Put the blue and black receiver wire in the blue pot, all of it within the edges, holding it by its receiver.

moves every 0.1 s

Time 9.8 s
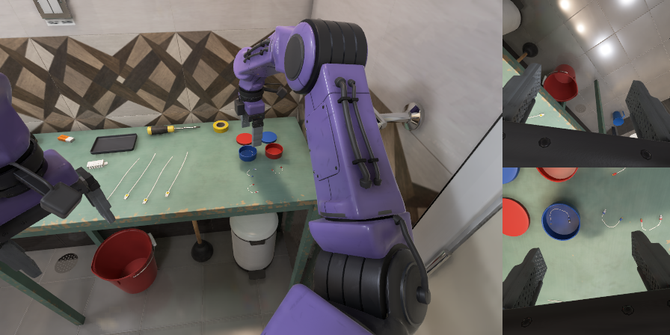C544 R499621413499600500533501406094e524534340 L435583298500600500438500421094e412529217

hold
hold
hold
hold
hold
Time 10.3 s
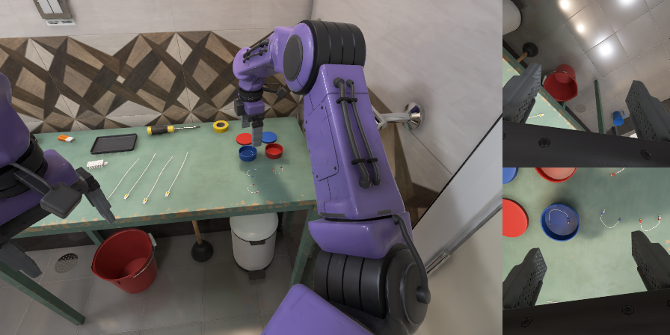C544 R499621413500600500533500406094e524534340 L435583298500600500438500421094e412529217

hold
hold
hold
hold
hold
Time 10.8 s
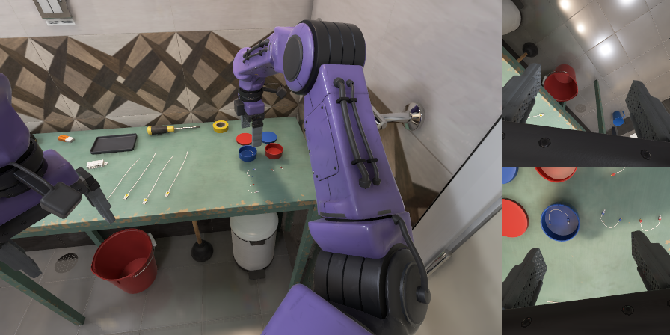C544 R499621413500600500533500406094e524534340 L435583298500600500438500421094e412529217

done
